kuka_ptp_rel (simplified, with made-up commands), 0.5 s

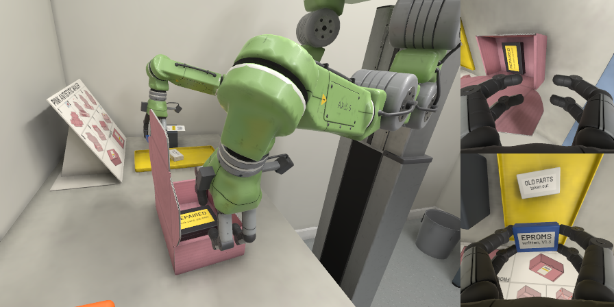R joints 9 16 53 33 42 -116 -74, 633 -272 86, 14 3 -99, -25 97 0, 65, tips 18 -42 145, 18 39 142, -18 40 142, -18 -41 142. L joints 27 -3 88 18 80 -141 -46, 516 300 151, 6 -43 -90, -14 89 -43, 43, tips 19 30 130, 18 -29 130, -18 -29 131, -18 29 131. Torso joints 758. Base. Camera 598 630 410, -26 -89 -39, -97 25 7

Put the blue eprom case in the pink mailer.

R: PTP_REL {A1 0.06, A2 0.06, A3 1.60, A4 -0.32, A5 1.14, A6 -2.02, A7 1.14}
R: GRIP(50.0)
L: GRIP(42.6)
